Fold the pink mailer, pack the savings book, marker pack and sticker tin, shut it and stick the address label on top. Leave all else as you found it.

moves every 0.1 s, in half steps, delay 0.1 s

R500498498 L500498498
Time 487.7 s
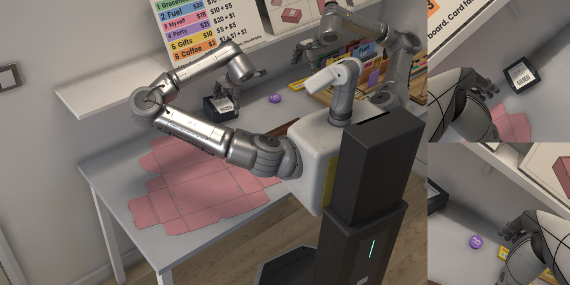C539 R581737658500600500453500588104t509490633i525612635m507613635r489613631e673714651 L506742604500600500547500412104t509510633i525388635m507387635r489387631e442700541

B497502501
B491507503
B481513506
B471519509
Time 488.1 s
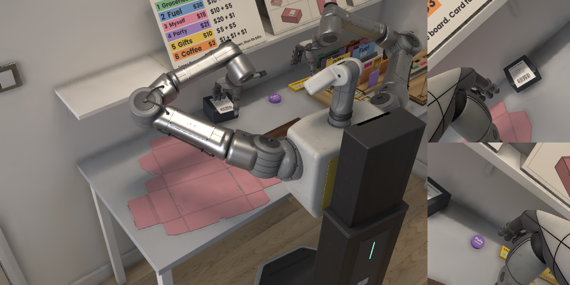C539 R579738654500600499452500588104t509490633i525612635m507613635r489613631e672714647 L505742600500600499547499412104t509510633i525388635m507387635r489387631e441700535

B463525511
B456531513
B450534515
B446536517
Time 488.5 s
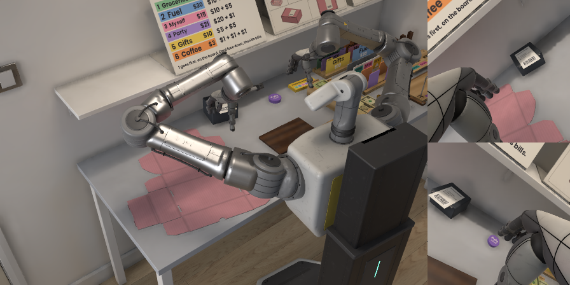C539 R572737631500600500449500586104t509490633i525612635m507613635r489613631e664714629 L500742574500600500551500414104t509510633i525388635m507387635r489387631e438700508

B444538517
B444538517
B446537517
B449534516
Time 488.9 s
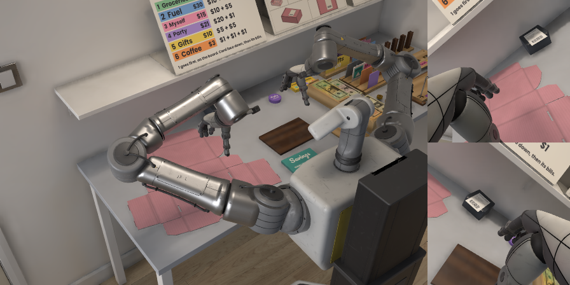C539 R563737601500600500445500583104t509490633i525612635m507613635r489613631e656714604 L494742541500600500555500416104t509510633i525388635m507387635r489387631e436700472

B454531514
B461527512
B469521510
B478515507
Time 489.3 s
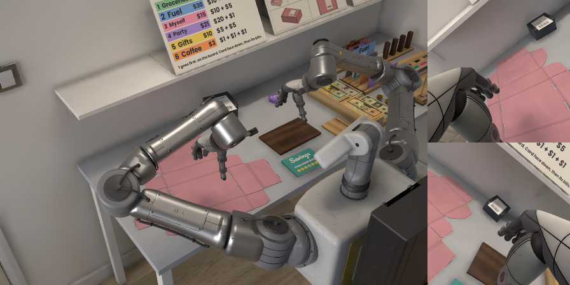C539 R557737578500600500442500581104t509490633i525612635m507613635r489613631e651715586 L491742515500600500558500419104t509510633i525388635m507387635r489387631e436701446

B489508504
hold
hold
hold
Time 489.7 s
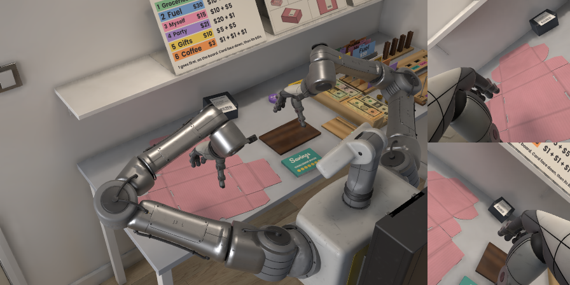C539 R557738577500600500441500581104t509490633i525612635m507613635r489613631e649715583 L490742514500600500559500419104t509510633i525388635m507387635r489387631e436701442

hold
hold
hold
hold
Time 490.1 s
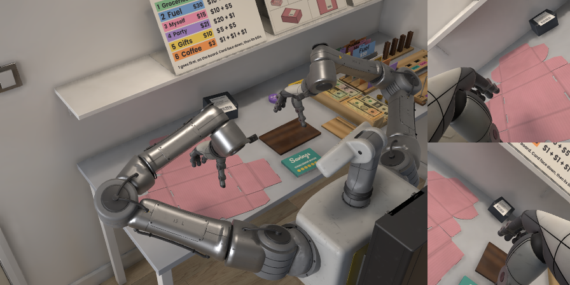C539 R557737576500600500441500581104t509490633i525612635m507613635r489613631e650714583 L491742513500600500559500419104t509510633i525388635m507387635r489387631e436700442

hold
R500492498 L502492498
R500480496e498484500 L502480496e500484500
R502466496e498470500 L500468496e500470500
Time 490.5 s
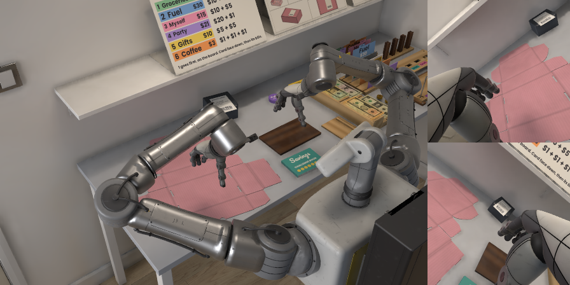C539 R557735577500600500441500581104t509490633i525612635m507613635r489613631e649713583 L491739513500600500559500419104t509510633i525388635m507387635r489387631e436699442

R502456498e498460502 L500456498e498460500
R500448498e496456502 L500448498e500456502
R500446498e496452502 L500446498e500454502
R500448498e498454500 L500448498e500454500
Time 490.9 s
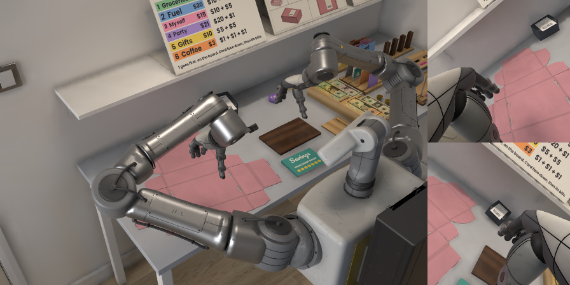C539 R557725577500600500441500581104t509490633i525612635m507613635r489613631e649703583 L491730513500600500559500419104t509510633i525388635m507387635r489387631e436689442

R502452498e498458500 L502452498e500458500
R502460498e498464502 L502460498e500464502
R500458498e498462502 L500458498e500462502
R500456498e498458502 L500456498e500458500
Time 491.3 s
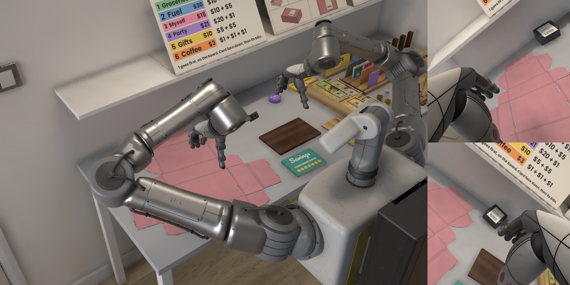C539 R557716577500600500441500581104t509490633i525612635m507613635r489613631e649694583 L491721513500600500559500419104t509510633i525388635m507387635r489387631e436680442

R500454498e498458502 L500456498e500458500
R500456498e498460502 L502458496e500460502
R500456498e498458502 L502456498e500460502
R500456498e498460500 L500456498e500460502
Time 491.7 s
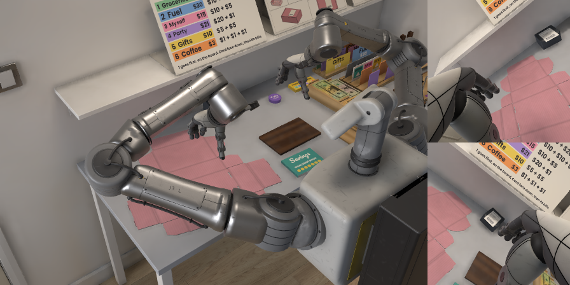C539 R557707577500600500441500581104t509490633i525612635m507613635r489613631e649685583 L491712513500600500559500419104t509510633i525388635m507387635r489387631e436671442

R502456496e498460502 L500456498e500460500
R502456496e498460502 L500456496e500460500
R500460498e500462500 L502460496e498462502
R500468498e500466500 L500468498e498466502
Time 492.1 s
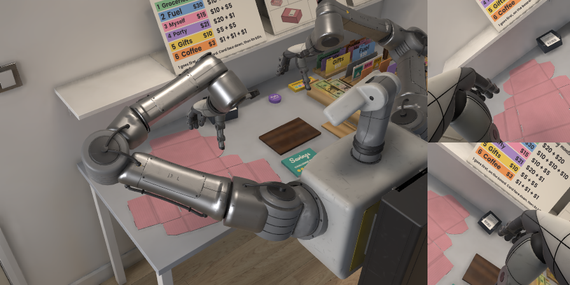C539 R557698577500600500441500581104t509490633i525612635m507613635r489613631e649676583 L491702513500600500559500419104t509510633i525388635m507387635r489387631e436662441

R500482498e500480500 L500482498e498480502
hold
hold
hold
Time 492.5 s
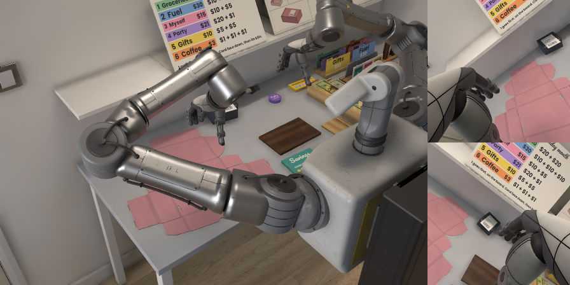C539 R557697577500600500441500581104t509490633i525612635m507613635r489613631e650673583 L491701513500600500559500419104t509510633i525388635m507387635r489387631e436659442

hold
R502496496
Li499500500m500505500r500501500
Li496500500m499530495r499519501
Li493500500m499557473r499551488
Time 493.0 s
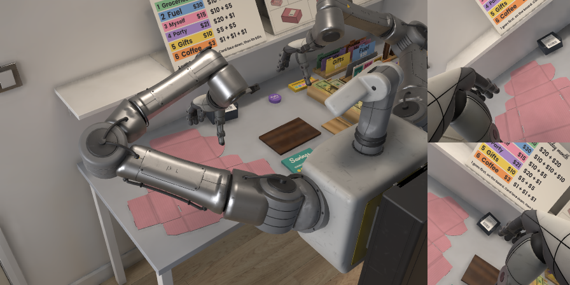C539 R557696577500600500441500581104t509490633i525612635m507613635r489613631e650673583 L491701513500600500559500419102t509510633i524387635m506397635r488391632e436659441

Li493500500m500556454r500566456
Lm501533453r501548446
Lm501510475r502519458
Lm501503492
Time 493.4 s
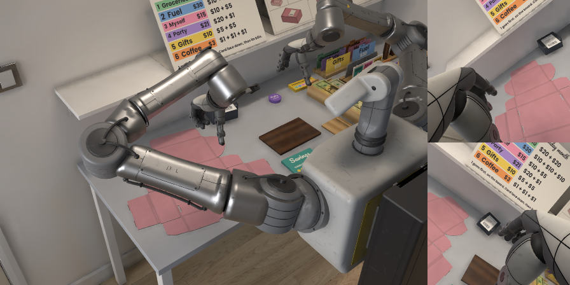C539 R557696577500600500441500581104t509490633i525612635m507613635r489613631e650673583 L491701513500600500559500419074t509510633i517388634m506452587r488457585e436659441

Lm500501495r501501493
Lr500499495
hold
hold
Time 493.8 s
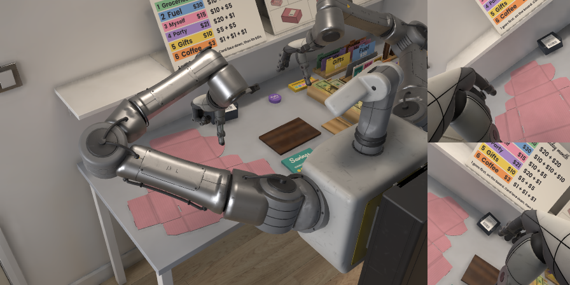C539 R557696577500600500441500581104t509490633i525612635m507613635r489613631e650673583 L491701513500600500559500419073t509510633i517388634m507453580r490457573e436659441

Lr500500499
L504500498500500498500
L510502501501498492500
L520506502501498484500
L532510503502496474500e496514498
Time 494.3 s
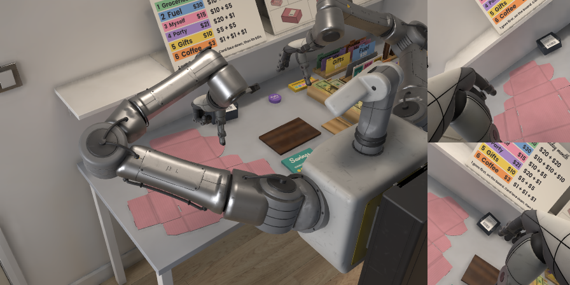C539 R557696577500600500441500581104t509490633i525612635m507613635r489613631e650673583 L492701514504600500559498419073t509510633i517388634m507453580r489457571e436661442

L546514504503492462500e494518495
L558514505505488450500e493526493
L568510506504486440500e491536491
L576502507500480430500e489540489
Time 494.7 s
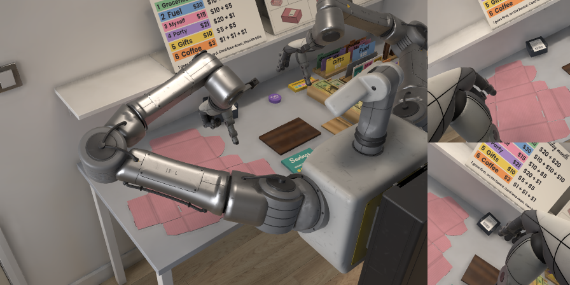C539 R557696577500600500441500581104t509490633i525612635m507613635r489613631e650673583 L506704515538592504561478424073t509510633i517388634m507453580r489457571e434665441

L581488510498474417500e491544489
L581472514493468407500e489548485
L575456519487460396500e490554481
L560438528480454388500e490560479
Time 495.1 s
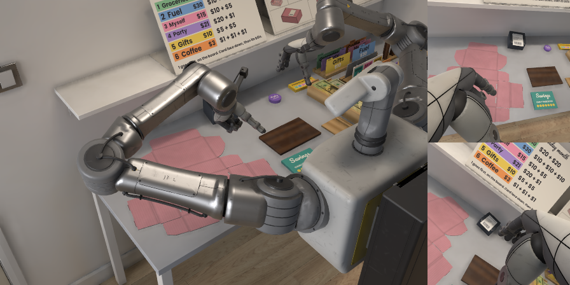C539 R557696577500600500441500581104t509490633i525612635m507613635r489613631e650673583 L522700518579560512553443437073t509510633i517388634m507453580r489457571e433674439

L539422538473448379500e490566477
L508412549468442372500e490572473
L474412560460438366500e495570471
L440422567455438361500e499572472
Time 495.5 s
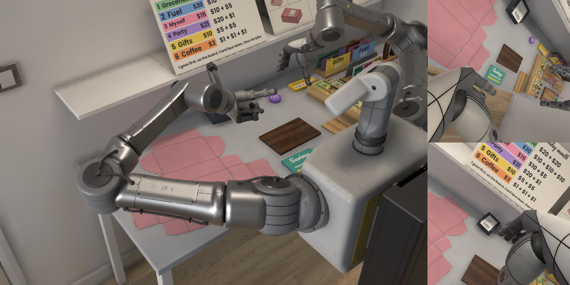C539 R557696577500600500441500581104t509490633i525612635m507613635r489613631e650674583 L529680529590488543503406467073t509510633i517388634m507453580r489457571e431685434

L411438568451440357500e501568472
L394462561451444357500e503570472
L389492550451448357500
L392508536455452357500
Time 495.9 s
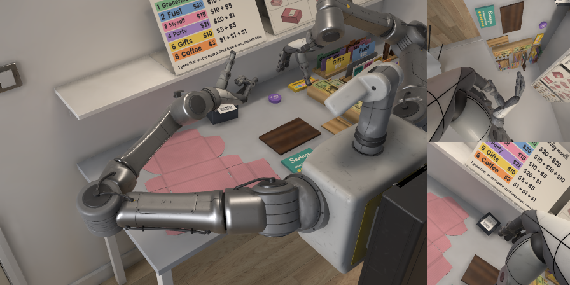C539 R557696577500600500441500581104t509490633i525612635m507613635r489613631e650674583 L507668545525450583425435484073t509510633i517388634m507453580r489457571e431697429

L397522525463456360500e507558487
L392530518472458365500e511560495
L376536519478454369500e512564501
L347554522479446376500e515568509
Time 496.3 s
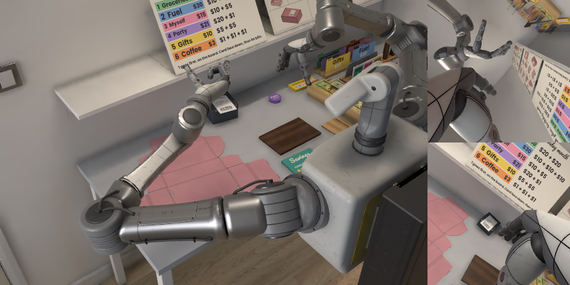C539 R557696576500600500441500581104t509490633i525612635m507613635r489613631e650673583 L482674551461485591409519464073t509510633i517388634m507453580r489457571e433707426

L334580519474440391500e519572514
L338604509468442409500e523572516
L360618497463448424500e524566520
L387628486460456434500e525562516
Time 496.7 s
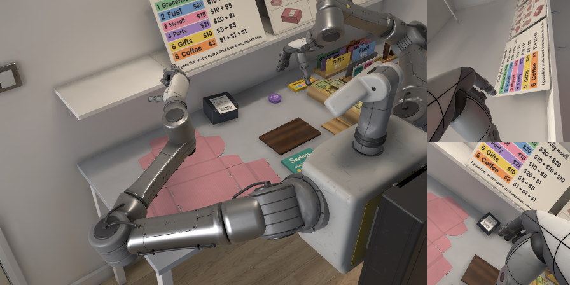C539 R557696577500600500441500581104t509490633i525612635m507613635r489613631e650673583 L447695554438542566462558428073t509510633i517388634m507453580r489457571e437721428

L418634474458466438500e525556516
L445632467457474442500e523552512
L467626463459482446500e523548512
L488614461462488450500e523542512
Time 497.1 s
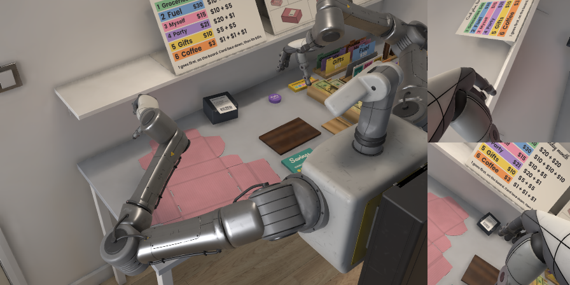C539 R557696577500600500441500581104t509490633i525612635m507613635r489613631e650673583 L431724548455582535503540408073t509510633i517388634m507453580r489457571e442731429

L502600460466494455500e521536508
L512582461470498459500e517530508
L517568463473500465500e515524507
L519552470478502472500e513520507
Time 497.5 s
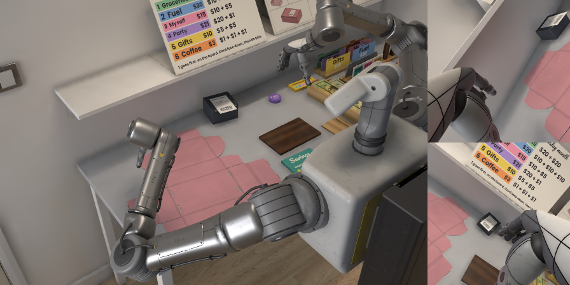C539 R557696577500600500441500581104t509490633i525612635m507613635r489613631e650673583 L433745539483598512515514402073t509510633i517388634m507453580r489457571e446739429

L518540476484502476500e511516507
L516528481488502483500e507510507
L511516487491502489500e503506506
hold
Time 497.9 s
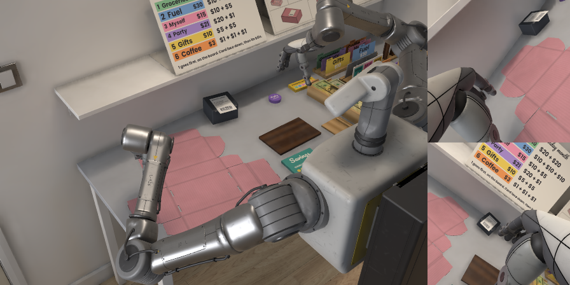C539 R557696577500600500441500581104t509490633i525612635m507613635r489613631e650673583 L437754534498600501514501401073t509510633i517388634m507453580r489457571e447741430

hold
hold
L502498498
hold
hold
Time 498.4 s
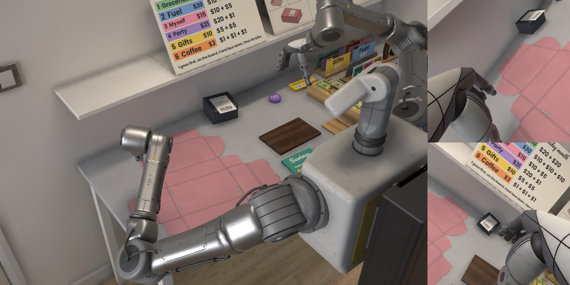C539 R557696577500600500441500581104t509490633i525612635m507613635r489613631e650673583 L437754533499600500514500401073t509510633i517388634m507453580r489457571e447741430

hold
L502496496
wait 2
L500498498500500498500
hold
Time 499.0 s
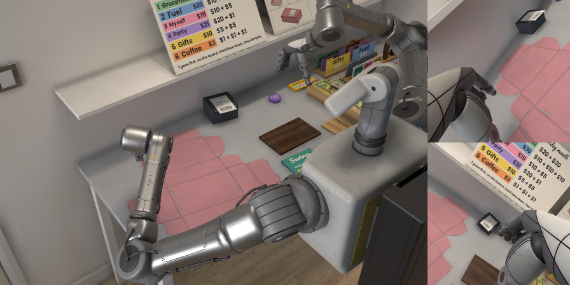C539 R557696577500600500441500581104t509490633i525612635m507613635r489613631e650673583 L438754533500600500514500401073t509510633i517388634m507453580r489457571e447741430

hold
hold
L502498498
R501502492496500502500
R497508484490500503500
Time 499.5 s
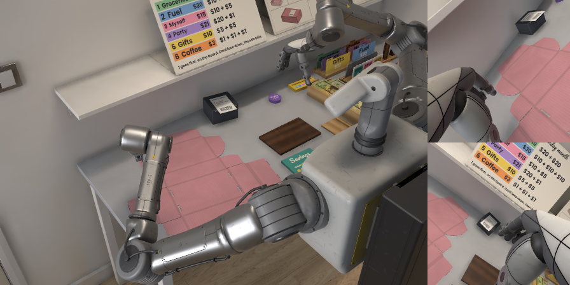C539 R557696576500600499441501581104t509490633i525612635m507613635r489613631e650674583 L438754533500600500514500401073t509510633i517388634m507453580r489457571e447741430

R495514471484500505500e500510502
R494520459473500506500e502508500
R493524447465502507500e504512500
R492524435455504508500e504518500
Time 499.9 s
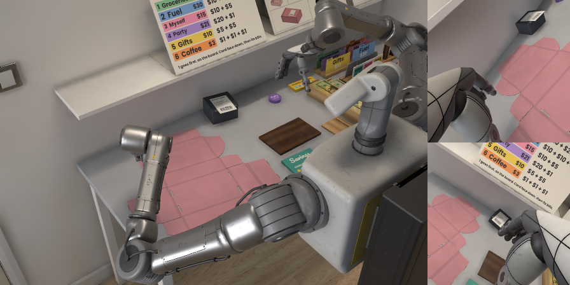C539 R555701566495597478442515580104t509490633i525612635m507613635r489613631e650675583 L438754533500600500514500401073t509510633i517388634m507453580r489457571e447741430

R493522423445506507500e504522500
R492516415437510508500e506530501
R490506409427516507500e510528499
R491494407417522504500e510530497
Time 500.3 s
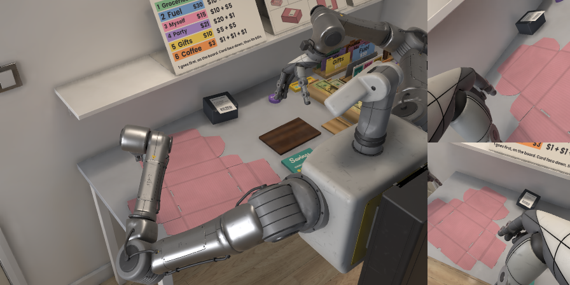C539 R552703546486576437447548569104t509490633i525612635m506613635r489613631e652680583 L438754533500600500514500401073t509510633i517388634m507453580r489457571e447741430

R490476411410528500500e510534497
R487460420400534495500e512540499
R480446436393538488500e512538497
R474436459385544479500e513542495
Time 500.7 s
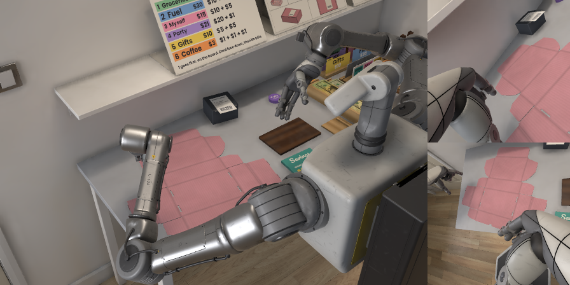C539 R548692529468519407465589530104t509490633i525612635m506613635r489613631e655686583 L438754533500600500514500401073t509510633i517388634m507453580r489457571e447741430

R467430491380548471500e515544493
R460432524375552464500e521546490
R452448558370554456500e523546488
R449472592364554447500e525544486
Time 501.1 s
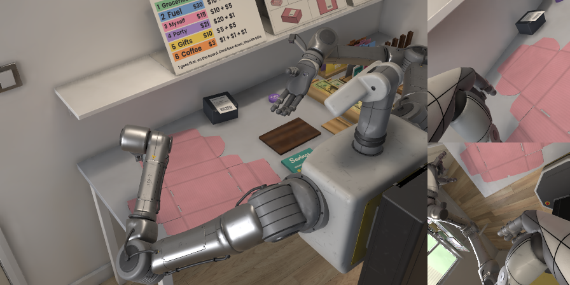C539 R539678535437463432486592463104t509490633i525612635m506613635r489613631e659694581 L438754533500600500514500401073t509510633i517388634m507453580r489457571e447741430

R447504620359552441500e521546486
R447544640355552434500e519548486
R448588648352552430500e515550485
R449634640350554426500e503554488
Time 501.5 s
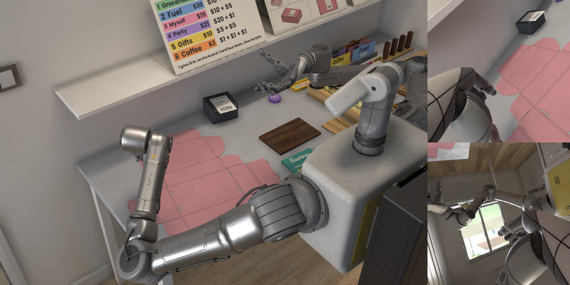C539 R526686566405468505488520403104t509490633i525612635m506613635r489613631e663702578 L438754533500600500514500401073t509510633i517388634m507453580r489457571e447741430

R448664612356552424500
R446666567374546428500
R441646525398540432500
R443620491419532438500
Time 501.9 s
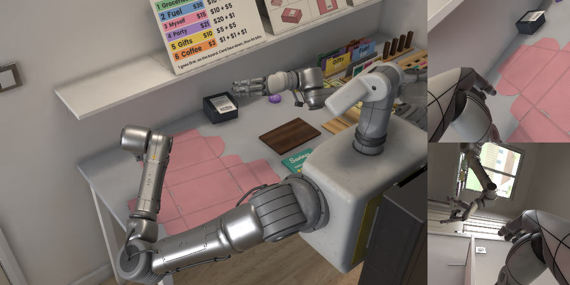C539 R514721584414539534450452428104t509490633i525612635m506613635r489613631e656713578 L438754533500600500514500401073t509510633i517388634m507453580r489457571e447741430

R449600469435528444500
R454582456445526447500
R463570448454524450500
R471560443462522452500e421524507
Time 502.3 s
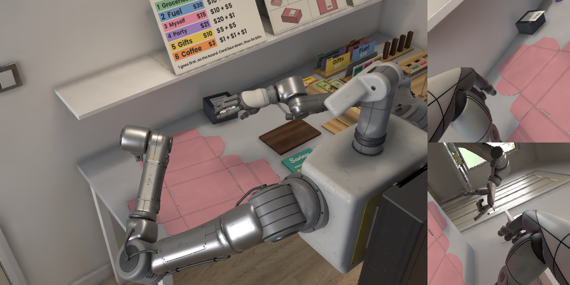C539 R505742576443579522420453461104t509490633i525612635m506613635r489613631e641719581 L438754533500600500514500401073t509510633i517388634m507453580r489457571e447741430

R479552442466520455500e423522503
R487544443472518457500e428514501
R495536445478518460500e434510500
R501530448483516464500e438508498
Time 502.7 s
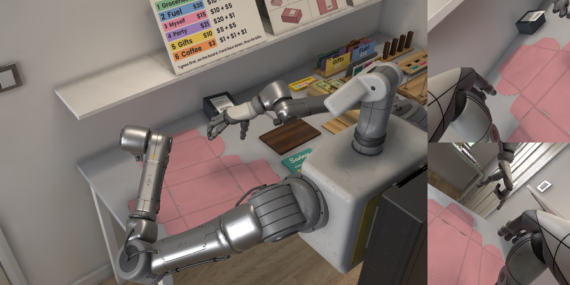C539 R503753564473596508405475482104t509490633i525612635m506613635r489613631e626723581 L438754533500600500514500401073t509510633i517388634m507453580r489457571e447741430

R502522454487514469500e446504499
R503516462490512473500e454498500
R507514469492508477500e462502497
R506510474495506484500
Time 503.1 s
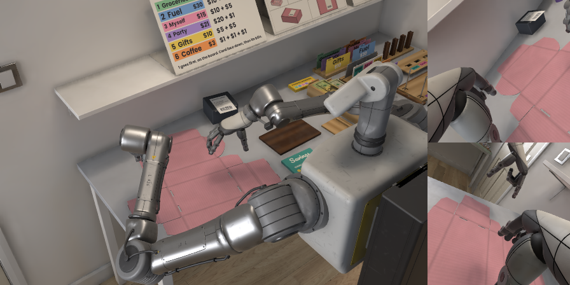C539 R504758555493600501401493492104t509490633i525612635m506613635r489613631e617724580 L437754533500600500514500401073t509510633i517388634m507453580r489457571e447741430

R506506480497506488500
R505502486499504492500
hold
hold
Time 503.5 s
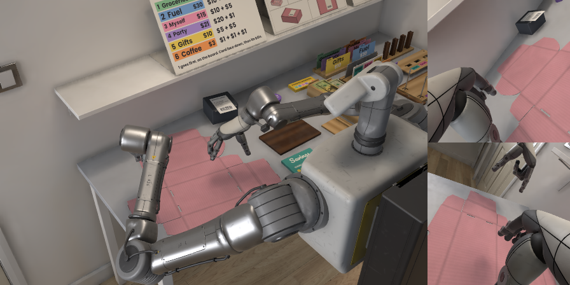C539 R505759553500600500400500495104t509490633i525612635m506613635r489613631e614724580 L437754533500600500514500401073t509510633i517388634m507453580r489457571e447741429

R502498500500500500500
hold
hold
R504496498
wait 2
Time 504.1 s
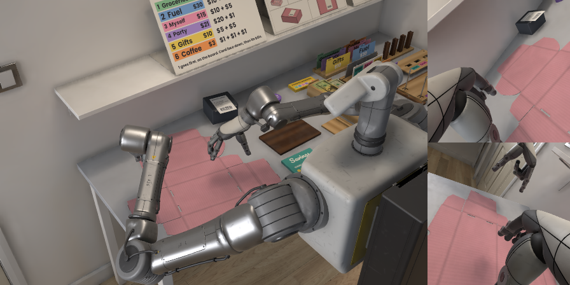C539 R505759553500600500400500495104t509490633i525612635m506613635r489613631e614724580 L437754533500600500514500401073t509510633i517388634m507453580r489457571e447741429

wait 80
L511522535
L520546570
L526558589
R500506502 L526558591502498502500
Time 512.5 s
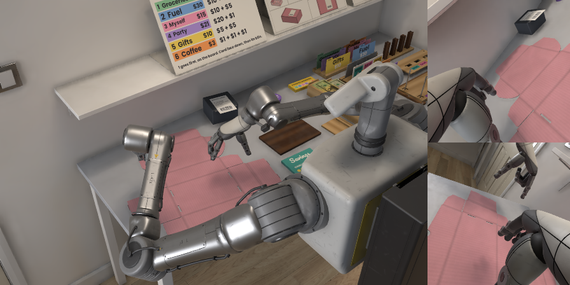C539 R505759553500600500400500495104t509490633i525612635m506613635r489613631e614724580 L440760542501600499514499401073t509510633i517388634m507453580r489457571e451744439

R488538499500494500500 L526556589
R472574499500488500500 L524556587
R464594501500488500500 L522558584
R464598503500490500500 L523560582
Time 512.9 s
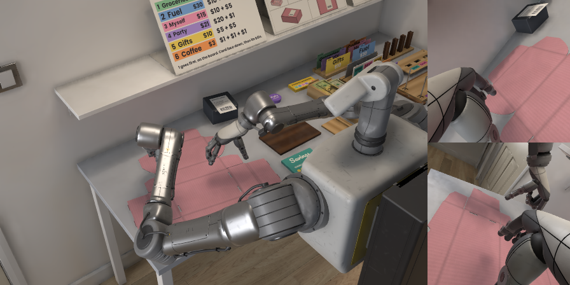C539 R501769553500600500401500489104t509490633i525612635m506613635r489613631e610730577 L445773561501600499515499401073t509510633i517388634m507453580r489457571e458746454

R467592505500492502500 L522570562
R473584508 L520578540
R486570505 L512570517
R496552502 L506554505
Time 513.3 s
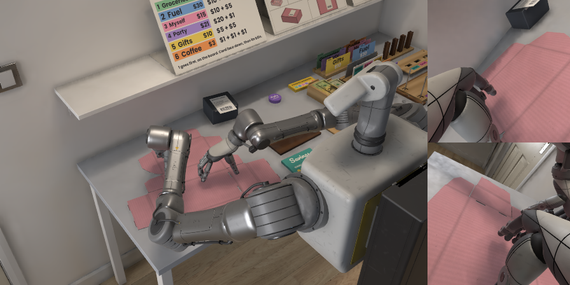C539 R494790555500600500401500485104t509490633i525612635m506613635r489613631e606737572 L449790573501600499514499401073t509510633i517388634m507453580r489457571e465749462

R500528498 L500528498
L502508498
R502504498
hold
